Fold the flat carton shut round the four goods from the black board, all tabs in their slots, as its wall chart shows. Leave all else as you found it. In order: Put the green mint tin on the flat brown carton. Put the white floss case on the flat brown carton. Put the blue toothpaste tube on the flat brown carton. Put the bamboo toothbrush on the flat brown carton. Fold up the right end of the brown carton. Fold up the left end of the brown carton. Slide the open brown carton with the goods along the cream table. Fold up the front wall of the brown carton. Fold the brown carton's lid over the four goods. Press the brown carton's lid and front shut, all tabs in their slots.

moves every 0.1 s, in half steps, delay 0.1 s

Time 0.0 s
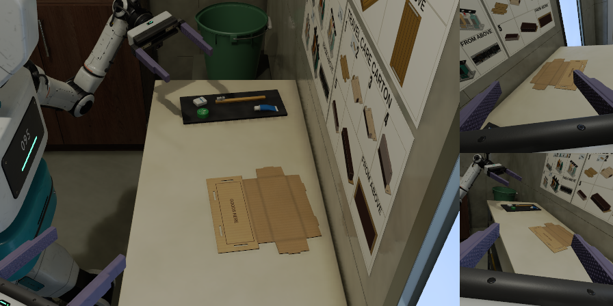C540 R448657379545517588589495456128e387714327 L480659522567523429426517435128e394703549

hold
R500496500 L500496500
R500484500e500484500 L500484500e500484500
R500470500e498468502 L500468500e500468498
R500458500e500458500 L500458500e500458500
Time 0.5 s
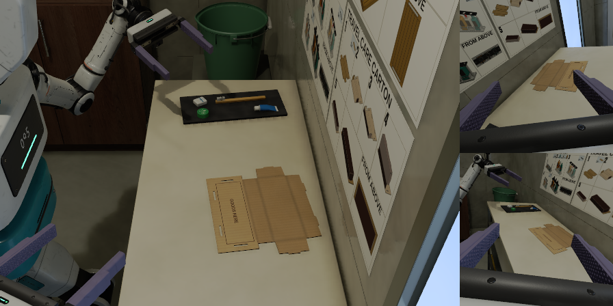C540 R448653379545517588589495456128e387711327 L480655522567523429426517435128e394700549

R500448500e506452492 L500450500e502452506
R500450500e506452492 L500450500e502454504
R500458500e500460500 L500458500e500458500
R500460500e498460502 L500462500e500460500
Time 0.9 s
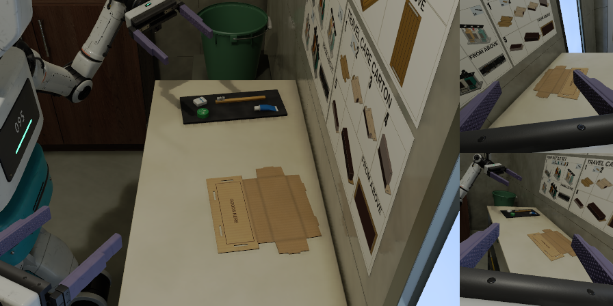C540 R448644379545517588589495456128e388703325 L480646522567523429426517435128e395692550

R500460500e498460500 L500460500e500460500
R500462500e500462502 L500462500e500462500
R500462500e500462502 L500462500e500462500
R500464500e498464504 L500464500e498464498
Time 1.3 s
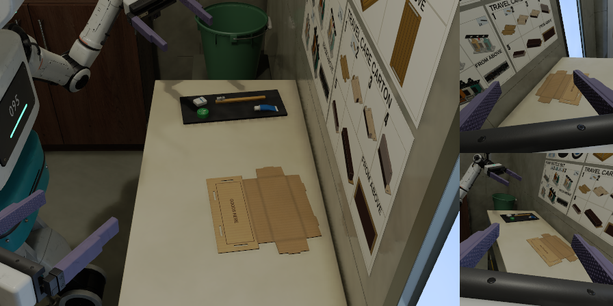C540 R448634379545517588589495456128e388692325 L480636522567523429426517435128e395680550

R500474500e492470512 L500474500e496468494
R500488500e494484510 L500488500e496484494
hold
hold
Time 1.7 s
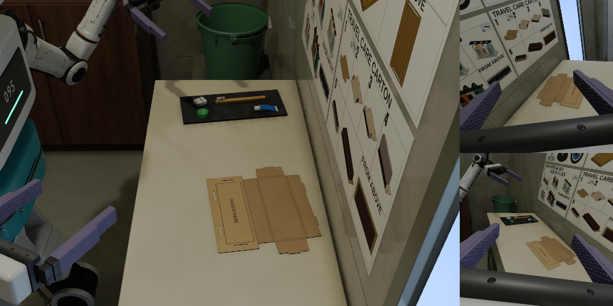C540 R447630379545517588589495455128e387687327 L480633522567523429426517435128e394676549

hold
hold
B500500501
B503500510
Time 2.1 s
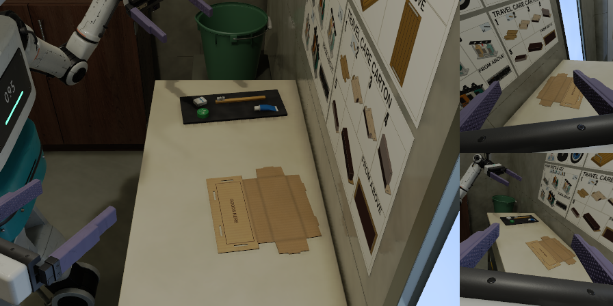C540 R448630379545517588589495456128e387688327 L480633522567523429426517435128e394676549

B509500526
L500500502 B515501541
R504502502 L502502504 B517501547
R502500502 B515500541
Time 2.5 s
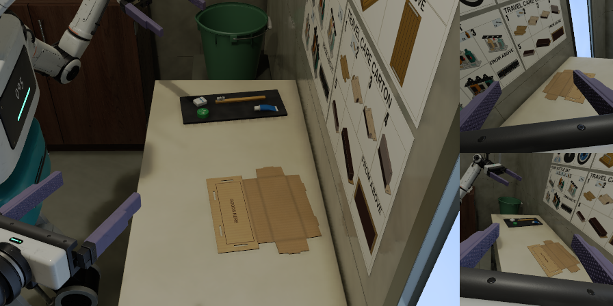C540 R457630386536517592593495464128e398687329 L476632533573523436432517428128e389676550

B509500526
L499498496
hold
hold
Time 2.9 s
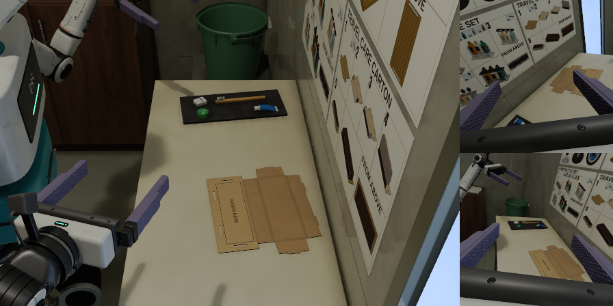C540 R463630392530517594595495470128e411687331 L472632539577523441437517424128e383676552

hold
R500500500 L502500500
hold
hold
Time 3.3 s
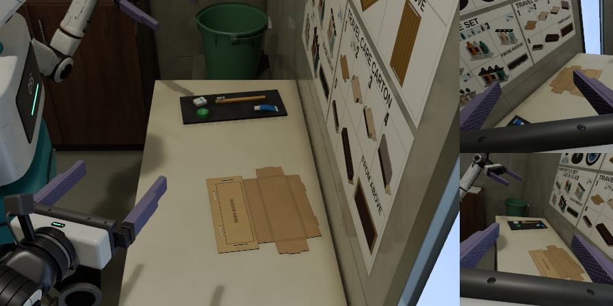C540 R463630392530517594595495470128e411687331 L472632539577523441437517424128e383676552

L500500500
hold
hold
R522520502493508505460 L513528498504498511500
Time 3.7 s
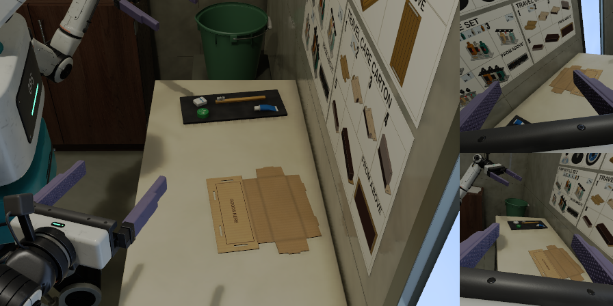C540 R463630392530517594595495470128e411687331 L472632539577523441437517424128e383676552

R546542506486516512460 L525558496509494520500
R559554508483520515460 L529574495512494524500
R564558507483522515500 L531580495513492529460
R564560505481524517460 L531584495515492531460
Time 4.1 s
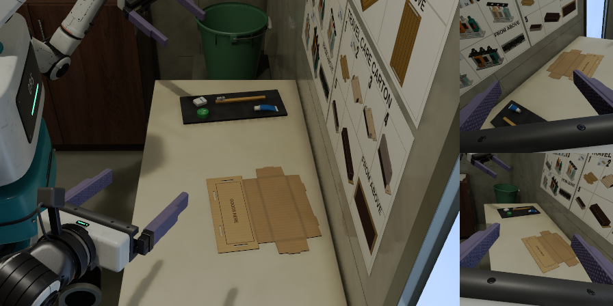C540 R475641394540531586591501458105e410685328 L479648538574542447438511422128e381674554

R564562503479524517460 L527584497515492531460
R564560503481524517460 L522584500513492529500e504484513
R564558505481524517479 L518586501513492529460e508488510
R564560505481524515500 L511588504513492529465
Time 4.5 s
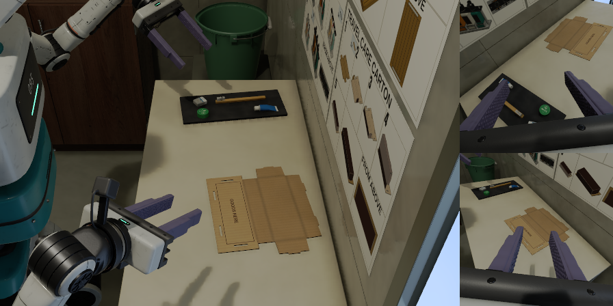C540 R489655395548549572581505442045e414679321 L484667538564563456440505420080e382670557

R564560503481524515500 L505588507513492529500
R562558503481524517500 L499584508513492529500
R562558503481524517500e562468494 L494576509514492527500
R562558503481524517500e569480512 L490562508510494522500
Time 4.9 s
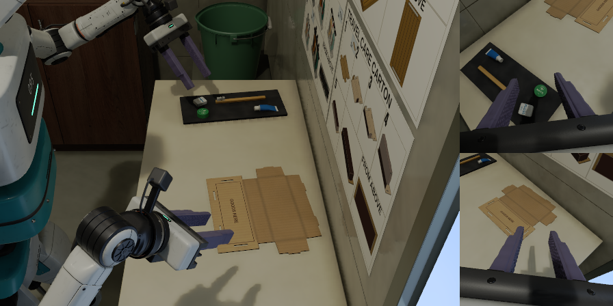C540 R501667396552563557571505430045e421672318 L484684539552578466444501417063e383667559

R560556502481522515500 L488546508507496515500
R559554502481522515500 L493526505
R554552503481522515500 L498508502502500502500
R544542504486518512500
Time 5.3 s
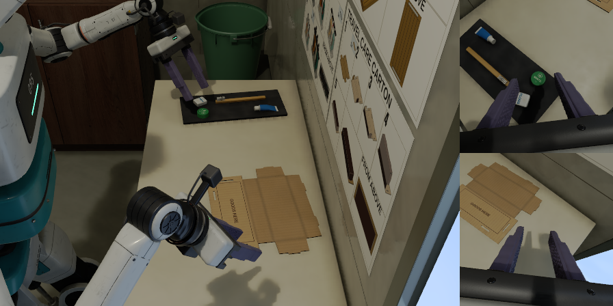C540 R516681397551578536556502417045e440669325 L483693540545584471446500416063e384666559

R532530501490512508500
R516516501495506505500
hold
R500500500
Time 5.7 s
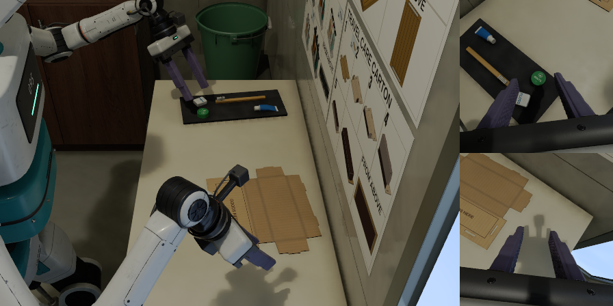C540 R520685397549582529551500414045e445670329 L483692540545584471446500416063e384666559

hold
L502504498500498500500
L512520488500490500500
L520536479498482500500e505528481
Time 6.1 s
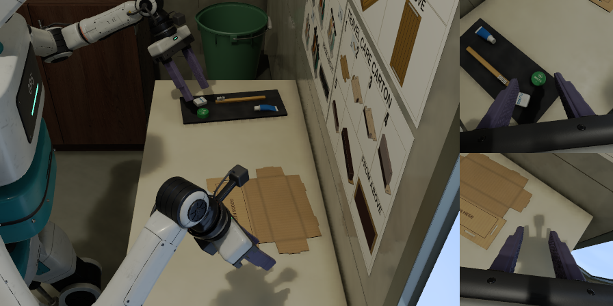C540 R520685397549582529551500414045e445670329 L483693540546584472447500415063e384666559

L520544481498482500500
L516546489500488500500
L509540493500494500500
L505530497
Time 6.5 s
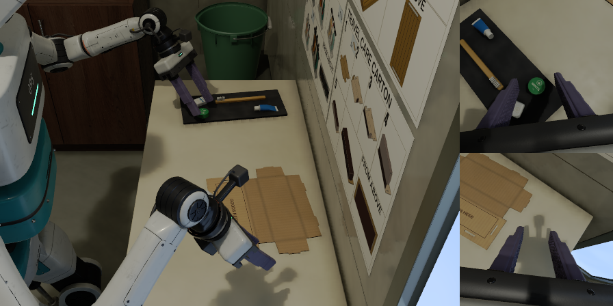C540 R520685397549582530551500414045e445670329 L487704536548584477457499410063e384673555

L502516500
L500504500
hold
L500498500500500500465
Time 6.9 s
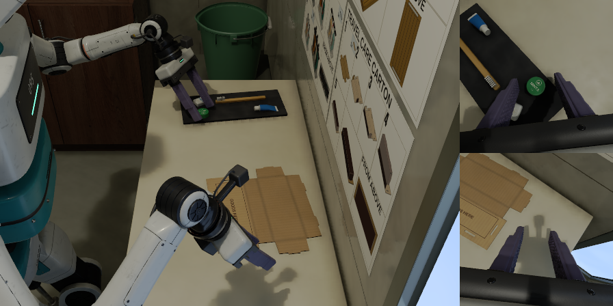C540 R520685397549582530551500414045e445670329 L488706536548584477457499410063e384673554

hold
hold
hold
hold
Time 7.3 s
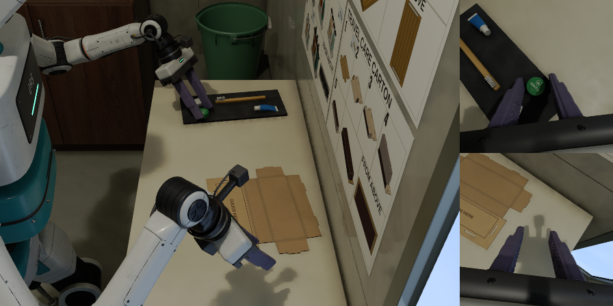C540 R520685397549582530551500414045e445670329 L488706536548584477457499410031e384673554

hold
hold
L500490500500500500496
L500474500
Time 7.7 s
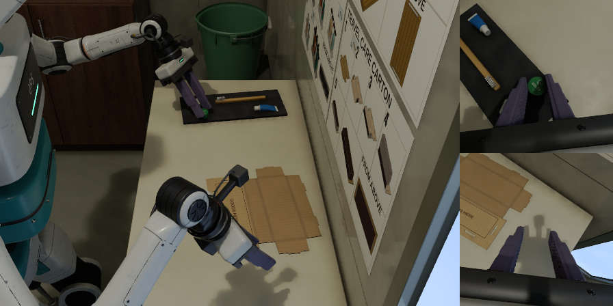C540 R520685397549582530551500414045e445670329 L488705536548584477457499409031e384673555

L500452500
L500440500
L500460500
L500486500
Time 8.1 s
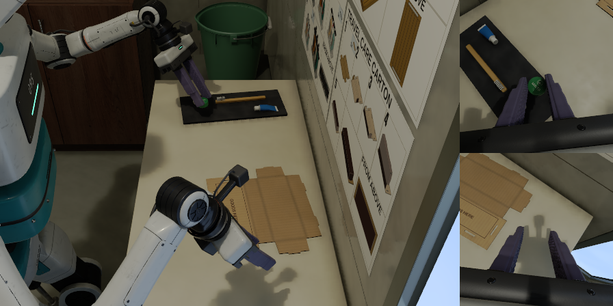C540 R520685397549582530551500414045e445670329 L488695536548584477458499409031e387669557

Le501506496
hold
hold
L507500471502498500500
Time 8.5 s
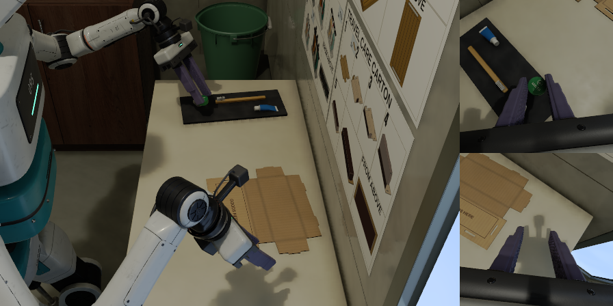C540 R520685397549582530551500414045e445670329 L488694536549584477458499409031e387670557

L514498440500494500500
L518496420500492500500
L519496412500494500500e546524469
L522496406500494500500e553528462
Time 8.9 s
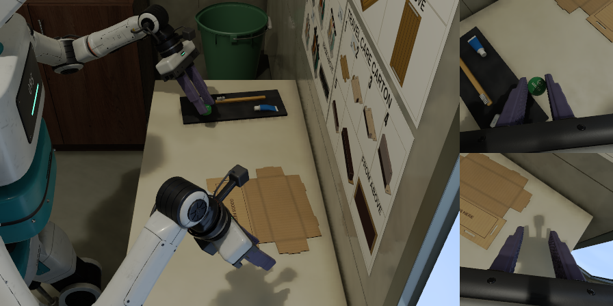C540 R520685397549582529551500414045e445670329 L491694520549585480462500408031e395674552

L523496404498492500500e558524459
L522496406498492500500e558522455
L522496406500494500500e559518449
L520496406500494500500e560516445
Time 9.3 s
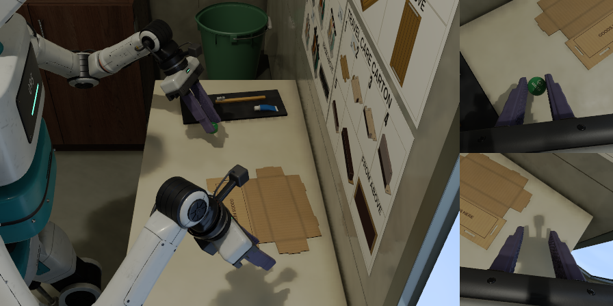C540 R520685397549582529551500414045e445670329 L496693499550585482467500405031e409678542

L521496404500492498500e561504454
L523496404498492498500e564482470
L522500408498492500500e564466481
L519514414498494500500e551476472
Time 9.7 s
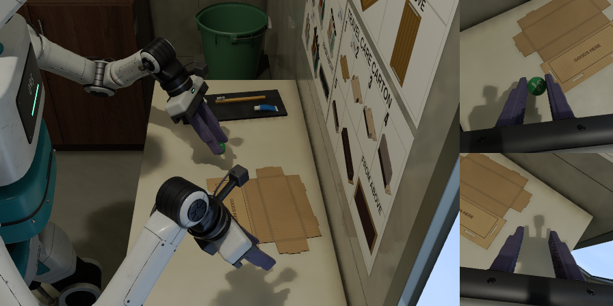C540 R520685397549582529551500414045e445670329 L501693478552584486474500403031e423676534

L518530422498494500500e538488468
L511546447498496500500e517496483
L504556474e497508493
L501550492498500500500e486514500
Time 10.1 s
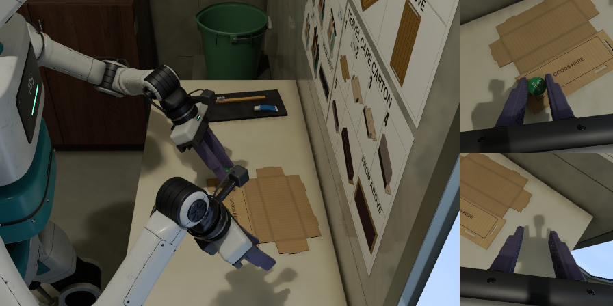C540 R520685397549582530551500414045e445670329 L504702465552584487477500403031e428675529

L500536498500500500514
L500518500500500500510
hold
hold
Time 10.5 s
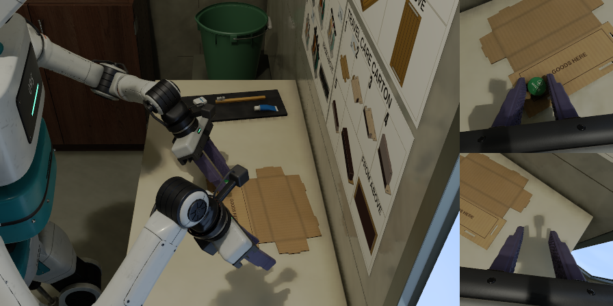C540 R520685397549582530551500414045e445670329 L504707465552584487477500403045e426676529

hold
hold
hold
L500500500500500500506
